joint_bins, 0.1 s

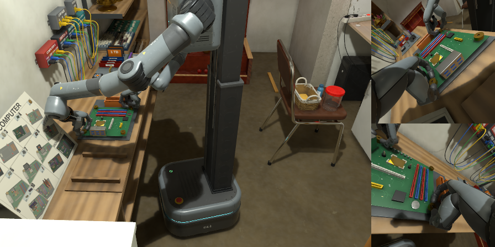R joints -11 11 -61 101 -41 -91 97, 341 -38 32, 0 -1 -100, 79 -61 1, 5, tips 12 31 107, 25 60 109, 6 44 64, -13 42 57. L joints 51 27 -60 53 101 -73 -97, 559 104 29, 0 -1 -100, 45 89 -1, 5, tips 20 -32 107, 25 -63 109, 6 -44 66, -13 -41 58. Torso joints 763. Base. Camera 366 1248 872, -18 -78 -60, -97 23 0

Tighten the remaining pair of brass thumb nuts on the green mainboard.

128 128 128 128 128 128 128 10 126 125 129 128 131 129 128 128 128 128 128 128 128 128 128 128 128 128 128 11 128 131 129 128 125 129 128 128 128 128 128 128 128 128 128 128
